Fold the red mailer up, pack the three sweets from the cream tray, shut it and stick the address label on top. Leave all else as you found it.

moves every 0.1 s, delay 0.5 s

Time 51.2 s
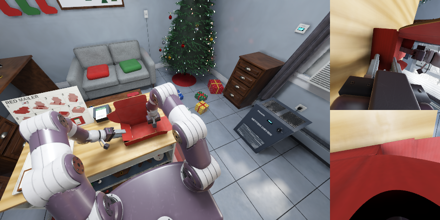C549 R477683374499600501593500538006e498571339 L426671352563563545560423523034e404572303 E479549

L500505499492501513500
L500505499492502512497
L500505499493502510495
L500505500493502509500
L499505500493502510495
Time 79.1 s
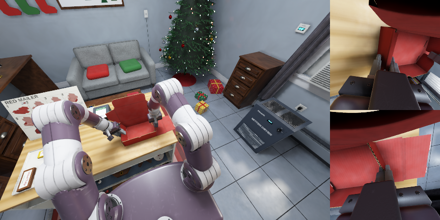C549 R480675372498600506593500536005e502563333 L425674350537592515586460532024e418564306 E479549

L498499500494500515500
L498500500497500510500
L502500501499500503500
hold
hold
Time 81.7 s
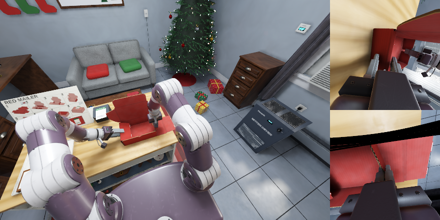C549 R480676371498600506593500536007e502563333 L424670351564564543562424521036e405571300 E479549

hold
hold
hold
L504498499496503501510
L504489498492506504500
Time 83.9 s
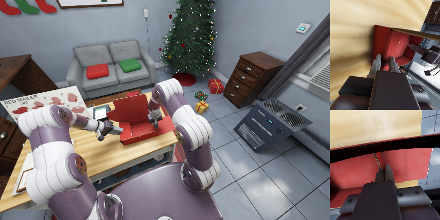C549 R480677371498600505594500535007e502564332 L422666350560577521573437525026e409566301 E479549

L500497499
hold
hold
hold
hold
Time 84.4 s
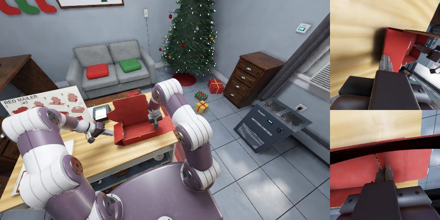C549 R480677371498600505593500535007e502564332 L411663346554582520578443526000e406563298 E479549

L500503500503499497500
L500507500506498493500
L500509500509498492500
L501508501512498493500
L504507501513497493500
L507505502513496493500
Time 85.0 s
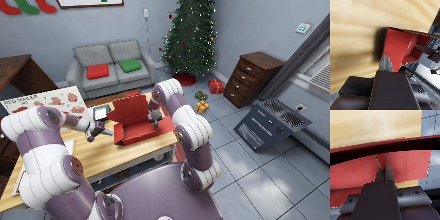C549 R480677371498600505593500535007e502564332 L411663345552583519579444527000e406563297 E479549

L508502502504498497500
L510499502493501501500
L512498503487503504500
L513497504487503506500
L516497506489503510500
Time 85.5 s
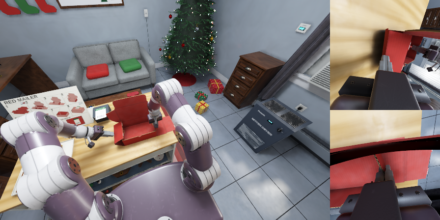C549 R480677371498600505593500536007e502564332 L411667346562570536569430519000e399570296 E479549

L519496507490502515500
L521498508492501518500
L520500508493500519500
L515503506493500519500
L509505504494500517500
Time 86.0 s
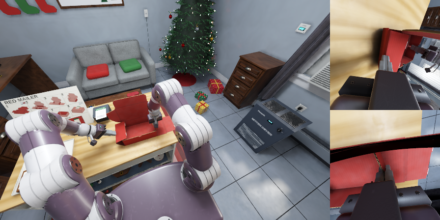C549 R480677371498600505593500535007e502564333 L415666347561575526571434524000e404567299 E479549

L504505502497499511500
L502505502499499505500
hold
hold
R501502499 L503508501498500508500
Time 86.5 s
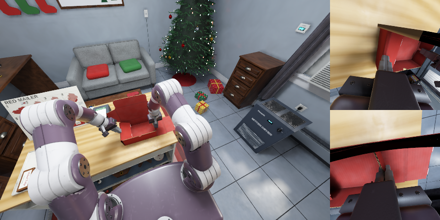C549 R480677371498600505593500535007e501564333 L423664351536593512587462531000e420559302 E479549

R501500499 L505512500495500515500
R502499499 L506514500494499517500
R501497500 L504516499495499516500
L503516499497500510500
hold
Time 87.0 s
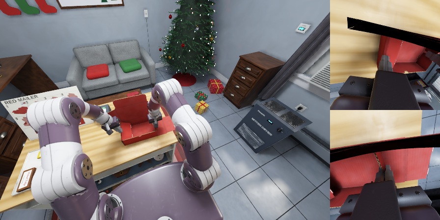C549 R480677371498600505593500535007e501564333 L424664351527596509591472532000e423558303 E479549

hold
hold
L502513499
L502507499
L501497499
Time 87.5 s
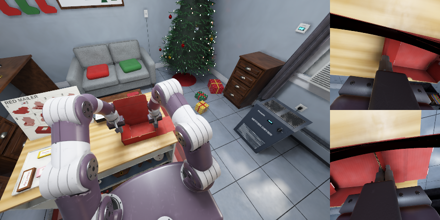C549 R480676371498600505594500535007e501564333 L424665351501600500594499533000e432557305 E479549

L497490498501500496540
L490487497504500490540
L489489496505499490540
L494495497503499494518
L499499499
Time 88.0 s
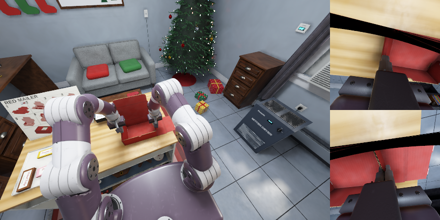C549 R480676371498600505594500535007e502563332 L425665351502600500594498533000e432557304 E479549

hold
hold
hold
hold
hold
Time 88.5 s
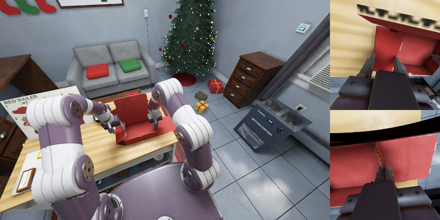C549 R480676370498600505594500535007e502563332 L422662350514599505593486533055e427554301 E479549

hold
L500499499
hold
L500499499
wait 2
R501501499 L493502497504501494500
R501502499 L487505495508502487505
R500503499 L488510496510501483500
R500504499 L495513498511499483500
R500505499 L502514500511498484500
L507512502510498484500
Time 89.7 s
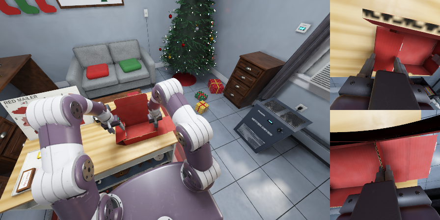C549 R480676370498600505594500535007e502563332 L421661350513599505593486534055e427554300 E479549

L512507504508498487500
L516503505506498490494
L517501505
L516502504501500500493
L515503504499500506500
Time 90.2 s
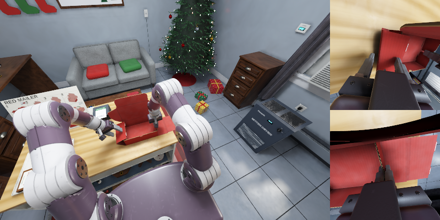C549 R480676371498600505594500535007e502563333 L418667349539590521585456528060e415560300 E479549

L515505504497500509485
R502503499 L509508502498500508500
L503511500498500506475
L501511499495501511500
L500510499491502517468
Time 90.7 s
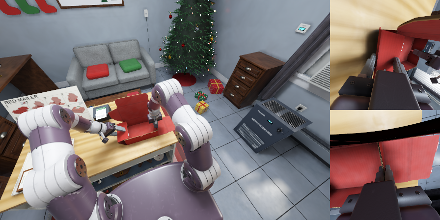C549 R480677371498600505594500535007e502564333 L424669352551581530577442526051e413564301 E479549

L500509499489502521500
L500508499489502522461
L500509499489502523500
L500509499488502524460
L499511499489502523460
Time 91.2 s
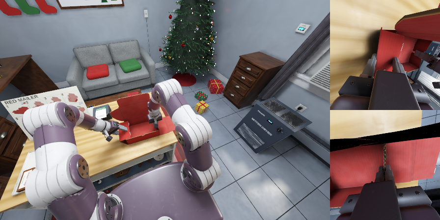C549 R480677371498600505594500535007e501564333 L426668353543586527582450528047e417562302 E479549

L499512499490502520500
L499514499494501515500
hold
hold
hold
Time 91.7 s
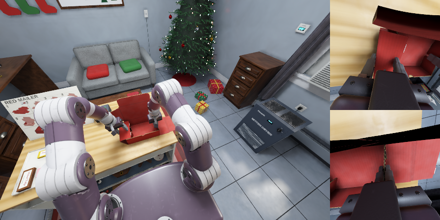C549 R480677371498600505594500535007e501564333 L426667353519598509592479532051e427558305 E479549

hold
hold
hold
hold
hold
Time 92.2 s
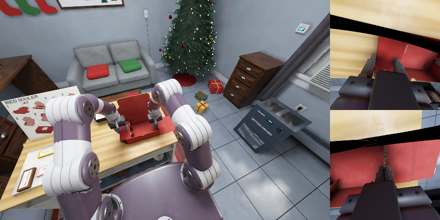C549 R480677372498600506594500535007e501564334 L426666353505600502595495532051e432558307 E479549

hold
hold
hold
hold
hold
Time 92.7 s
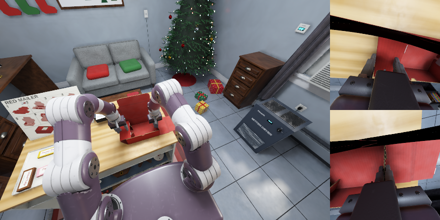C549 R480677372498600506594500535007e501564334 L426666353505600502595495532051e432558307 E479549

hold
hold
hold
hold
hold
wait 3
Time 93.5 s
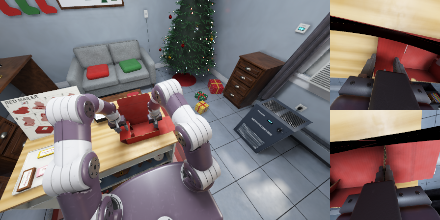C549 R480677371498600506594500535007e501564334 L426666353504600502595495532051e432558307 E479549

hold
hold
hold
hold
hold
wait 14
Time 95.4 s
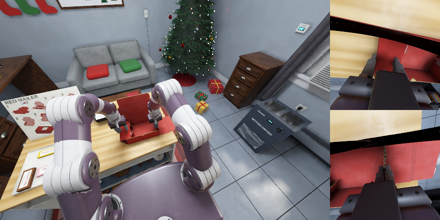C549 R480677371498600506594500535007e501564334 L426666353504600502595496532048e432558307 E479549

L499505499498501504510
L498495499498501504514
L498493499501500500500
L498494499504500495504
L497498497505500492500
L495499497505500490504
L491501496507500487500
L488503494508499486500
L490502496506499490500
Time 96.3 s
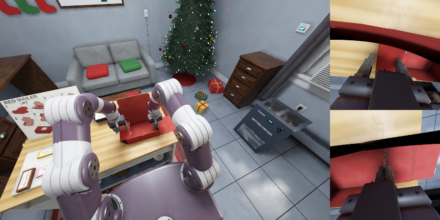C549 R480677370498600505594500535007e502563332 L426664352504600501595496532062e432556304 E479549

hold
hold
hold
hold
R503508499 L501504500503500494500
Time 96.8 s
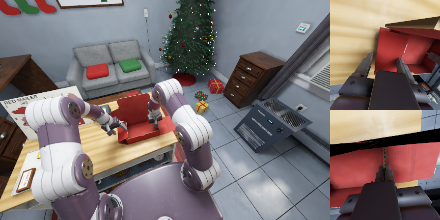C549 R480677371498600505594500535007e502564332 L421665350526596514591471531070e421557301 E479549

R504513500 L502508500506500488500
R504517500 L506509501508500485500
R503516500 L510507504509499486500
R503516500 L513504505509497488500
R503516499 L515501504507497491500
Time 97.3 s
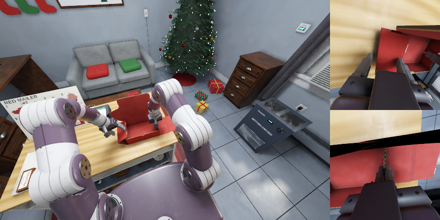C549 R480677370498600505594500535007e502564332 L421665350528595514590469530070e421557300 E479549

R502512498 L517497505505498494500
L519495506
L518495505501500498500
L515496504500500499485
L510499502
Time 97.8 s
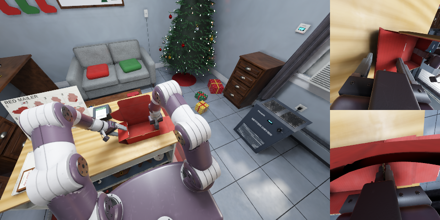C549 R481682371498600505594500535008e501568335 L425668352549582529579444526070e414563302 E479549

L505501501
L503501501
hold
hold
L498501499502500498500
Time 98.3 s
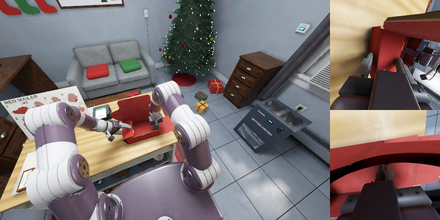C549 R481683372498600505594500535007e501568336 L432667355552579532576440525056e417562303 E479549

L495504498503499497478
L495510498
L498514499501499500485
L502511500498500504500
L504506501496501506495
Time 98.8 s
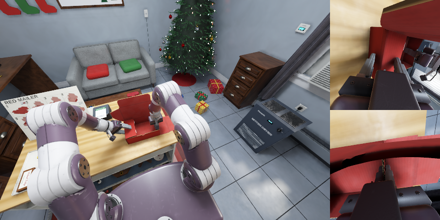C549 R481683372498600505594500535007e501568336 L433667355552580532576440525056e418563303 E479549

L503503501495501508500
L503502501495501509494
L503501501493502511500
L503499501491502514490
L502498501490501516490
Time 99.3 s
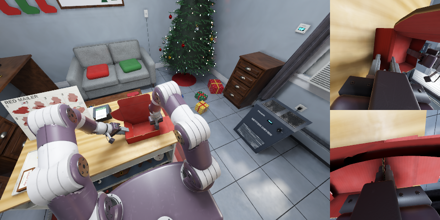C549 R481683372498600505593500535007e501568336 L431671354551579534576440524028e416565304 E479549

L502497502491501516491
L502497502491501515500
L502498501491501515493
L502498501491501514493
L502499502492500511494
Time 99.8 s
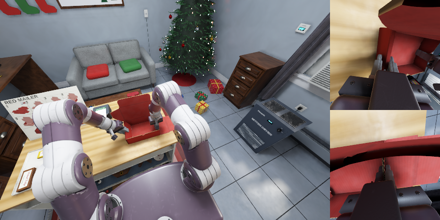C549 R482683372498600505594500535007e501568336 L431671354531593519589464528018e426560305 E479549

L502499502496500506495
hold
hold
hold
hold
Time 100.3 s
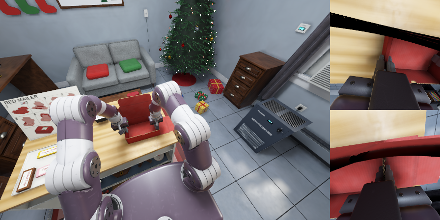C549 R481683371498600505594500535007e501568335 L430670353505600504595494531009e434559307 E479549

L503504501
L503509501500500500508
L503511501499500501500
L503514501499500503500
L503515501
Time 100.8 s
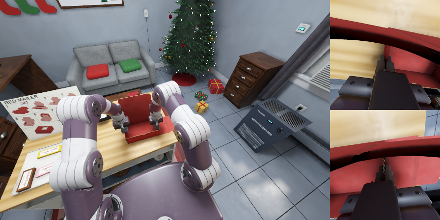C549 R481683372498600505594500535007e501568336 L430671353499600500595500531008e436560309 E479549

hold
hold
L503512501499501500504
hold
hold
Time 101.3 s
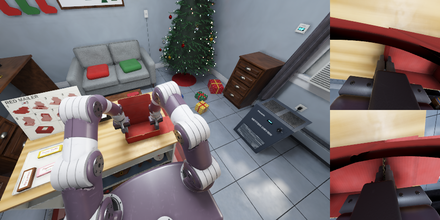C549 R481683373498600506593500535007e501569337 L429671354498600500595502531008e436561311 E479549

L502514499
L501516497
L501517497499500500500
hold
L501517497
hold
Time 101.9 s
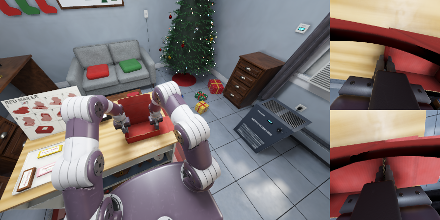C549 R481683372498600506593500536007e501568337 L429672354497600499595503531010e436562311 E479549

L501516497
L500512498
L499508499499500500490
L499507499
hold
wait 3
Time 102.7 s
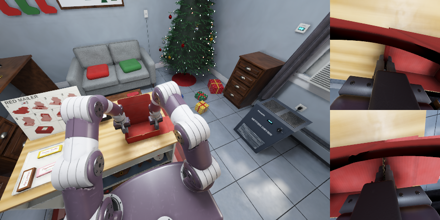C549 R481683372498600505593500535007e500568336 L429672354497600499595503531010e436562310 E479549

L500512498
L501516497
L501517496
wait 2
L501518497
L500519497499500499504
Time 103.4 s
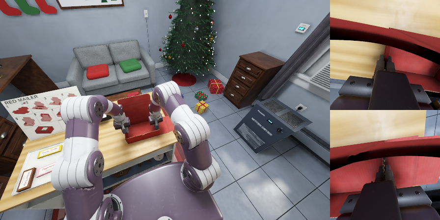C549 R481683372498600505594500535007e500568336 L429672354496600499595504531010e436562310 E479549

hold
hold
L500519497499500500500
hold
hold
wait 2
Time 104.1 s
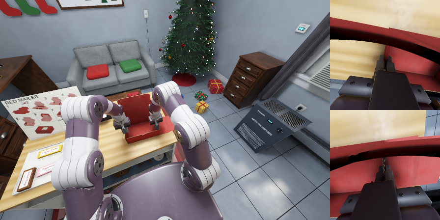C549 R481683372498600506594500535007e500568337 L429672354497600500595503531010e435562311 E479549

L500509500503506501500
L500501502507511503507
L499498502509513504500
L500498502508512504507
L500498502507511504505
L500498502506510503506
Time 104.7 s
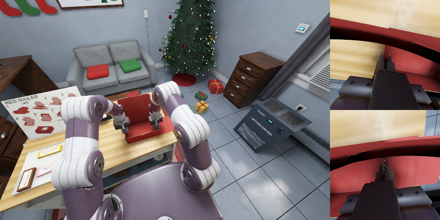C549 R481683372498600506594500535007e500568337 L429672354496600500595504530010e435562311 E479549

L501502500505508503500
L502507499503506502504
L502510498
L502513497
hold
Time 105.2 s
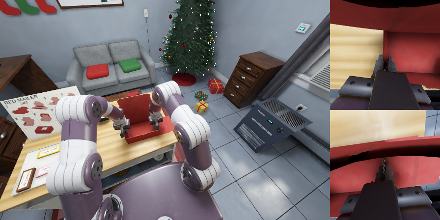C549 R481683371498600506594500535007e501568335 L429671354492599513599506514015e437558306 E479549

L502513497499503500504
hold
hold
hold
hold
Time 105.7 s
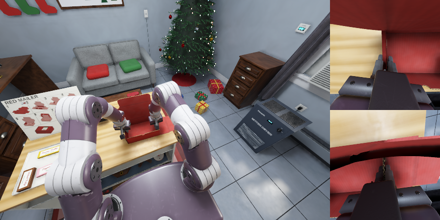C549 R481683372498600506594500535007e500568336 L428672355490598518599508511015e437558307 E479549

L502516496
L502518496
L502518496498502499490
hold
hold
hold
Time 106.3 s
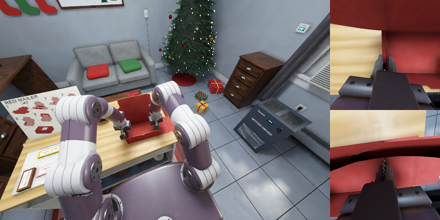C549 R481683372498600506594500535007e501568336 L428672355490598518599508511016e438558307 E479549

L502516496497503500504
hold
hold
R501501498 L502514495496500496500
R498495498499501501513 L502512495494497492490
R487491497496505504500 L502510495493494491500
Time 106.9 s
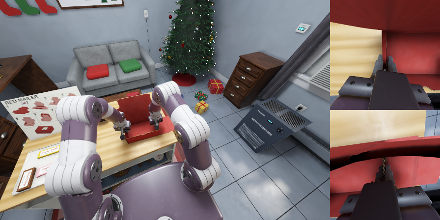C549 R481683372498600506594500535007e500568336 L428673355490598519599508512015e437559307 E479549

R474490494494509508515 L502508496493494490500
R460489490495508514500 L504508496493496489494
R454488487496506519506 L504508496493496488496
R460492490496505520500 L505508495493496487500
R468498497496505520497 L504507495494496487500
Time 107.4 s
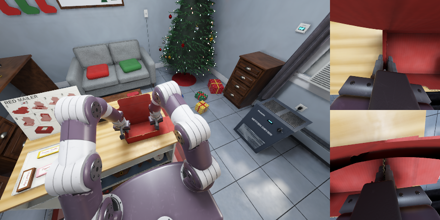C549 R481682371498600504594501534007e500567335 L429673354495599516599502516014e435559307 E479549

R473501500496504520500 L504507496496497491500
R475501500496504519497
R475501499496504519500
R475500500496505519500
R475500500496505519500
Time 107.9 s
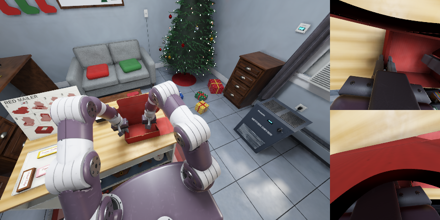C549 R463678366476597498595524522016e499567333 L430673354511599508596488526013e431560308 E479549

R475500500496505519496
R475500500496504519500
R475500500497504517495
R476502497498503512500
R477504494499502508500
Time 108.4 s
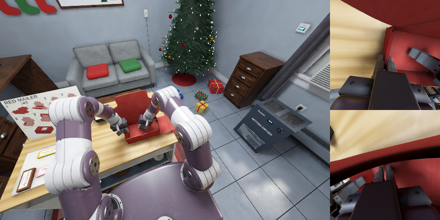C549 R449678366446584495583554511010e501574334 L430673353517598507594482528013e429561308 E479549

R482503494
R488501496
R494500498
hold
hold
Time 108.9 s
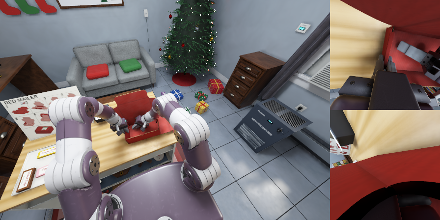C549 R435679366424565494565576502000e499585336 L430673353517598507594482528013e429561308 E479549

hold
hold
hold
hold
L502506498
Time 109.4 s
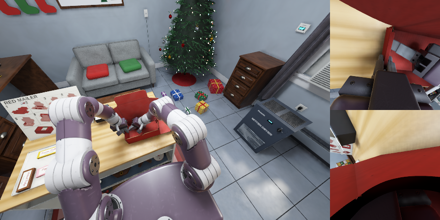C549 R430680364422563495563578501000e496587335 L430673353517598506594482529013e429561308 E479549

R498499499
R495499498 L503507498
R493501498 L503507499
R494503498
R495507498
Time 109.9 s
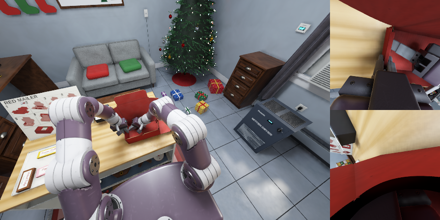C549 R430680364422563495563578501000e496587335 L430673353517598506594482529013e429561308 E479549

R496510499
R497513499
hold
hold
hold
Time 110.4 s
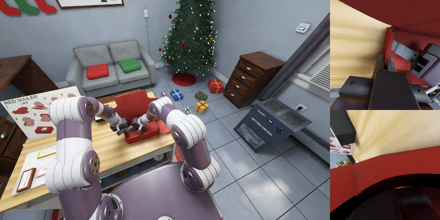C549 R429680364422563495563578501000e495588335 L430673354516598506594483529013e429562309 E479549

hold
L500502499499500499513
L499496500499500501500
L497486502499500503500
L496478501498500505500
